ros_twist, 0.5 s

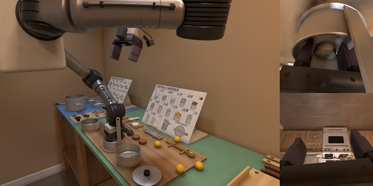R 277 -196 1332, -36 0 -93, 18 -98 -7, 94. L 308 10 903, -4 21 -98, -98 -18 0, 51. Base. Camera -31 -741 1331, 55 81 -21, 82 -57 -3

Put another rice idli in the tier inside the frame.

right_twist: {linear: {x: 0.000, y: 0.000, z: 0.000}, angular: {x: 0.00, y: 0.00, z: 0.00}}
right_gripper: {position: 0.094}
left_twist: {linear: {x: -0.001, y: -0.004, z: 0.117}, angular: {x: 0.00, y: 0.00, z: 0.00}}
left_gripper: {position: 0.051}
cmd_vel: {linear: {x: 0.000, y: 0.000}, angular: {z: 0.000}}
